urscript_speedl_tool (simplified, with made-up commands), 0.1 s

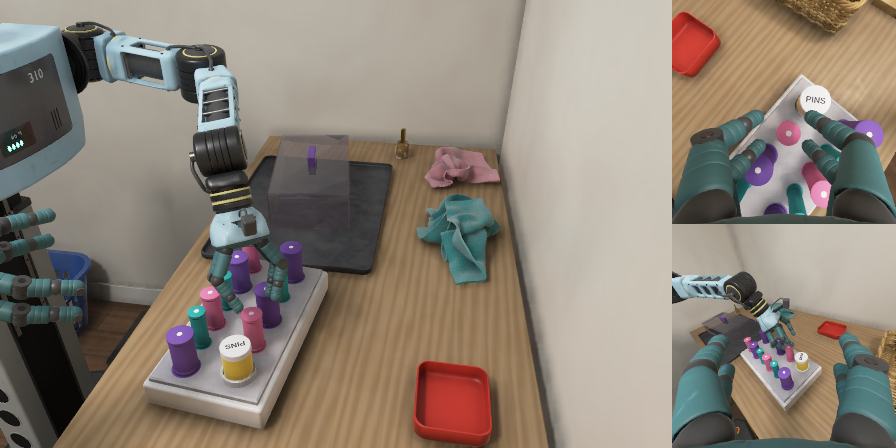R -318 359 494, 78 26 57, 54 17 -82, 112, tips 19 -66 131, 19 66 131, -19 66 131, -19 -66 131. L -128 527 638, 19 88 -42, -91 0 -41, 41, tips 19 29 131, 19 -29 131, -19 -29 131, -19 29 131. Base. Camera 682, 0 53 85, 100 1 0

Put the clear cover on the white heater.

right: speedl(in_tool([0.000, 0.000, 0.000, 0.00, 0.00, 0.00]), a=5)
right: rq_move(0)
right: set_thumb([0.000, 0.000, 0.000])
right: set_index([0.000, 0.000, 0.000])
right: set_middle([0.000, 0.000, 0.000])
right: set_ring([0.000, 0.000, 0.000])
left: speedl(in_tool([-0.179, -0.120, -0.115, -0.05, -0.16, 0.04]), a=5)
left: rq_move(187)
left: set_thumb([0.000, 0.031, 0.020])
left: set_index([0.000, -0.075, 0.030])
left: set_middle([0.000, -0.065, 0.030])
left: set_ring([0.000, 0.075, 0.030])
set_base([0.000, 0.000, 0.00])
